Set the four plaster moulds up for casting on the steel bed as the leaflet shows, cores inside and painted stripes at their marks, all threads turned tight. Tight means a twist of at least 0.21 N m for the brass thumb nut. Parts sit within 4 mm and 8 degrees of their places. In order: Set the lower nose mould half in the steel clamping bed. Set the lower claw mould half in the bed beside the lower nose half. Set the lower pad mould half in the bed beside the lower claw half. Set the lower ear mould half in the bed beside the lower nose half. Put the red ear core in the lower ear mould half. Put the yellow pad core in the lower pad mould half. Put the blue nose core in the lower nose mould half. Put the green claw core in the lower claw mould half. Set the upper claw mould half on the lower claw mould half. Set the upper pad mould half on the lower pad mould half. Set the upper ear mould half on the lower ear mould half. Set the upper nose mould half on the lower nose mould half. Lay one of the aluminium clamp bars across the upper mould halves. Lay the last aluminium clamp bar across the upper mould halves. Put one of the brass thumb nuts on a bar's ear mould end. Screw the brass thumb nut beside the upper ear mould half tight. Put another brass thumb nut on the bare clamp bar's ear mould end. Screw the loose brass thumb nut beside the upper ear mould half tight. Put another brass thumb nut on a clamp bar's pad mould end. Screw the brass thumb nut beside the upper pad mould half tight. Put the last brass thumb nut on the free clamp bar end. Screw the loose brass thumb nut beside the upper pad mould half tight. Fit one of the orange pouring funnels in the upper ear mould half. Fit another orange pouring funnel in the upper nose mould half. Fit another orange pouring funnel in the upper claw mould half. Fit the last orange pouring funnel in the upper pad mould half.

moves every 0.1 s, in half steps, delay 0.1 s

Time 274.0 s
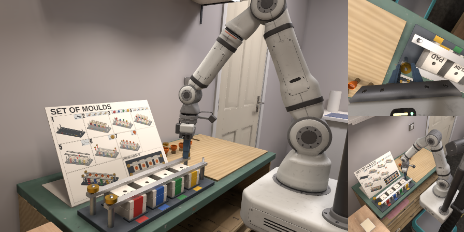C511 R518585484500600500482500402027e570454459

hold
hold
hold
hold
R500496500500500500510
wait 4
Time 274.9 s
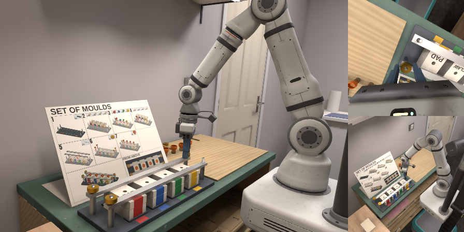C511 R518584484500600500482500402037e570454458

hold
R502500500500474500500
R502500500500428500500
R500500500500392500500
R500500500500380500500
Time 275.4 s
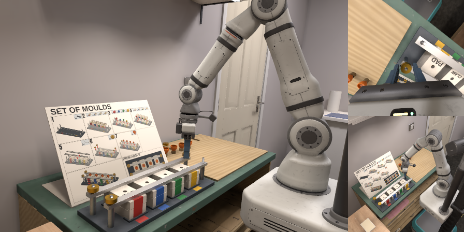C511 R518584484500600500505500400037e570454458

R500500498500380500500
R500500498500380500500
R500500500500378500500
R500500500500378500500
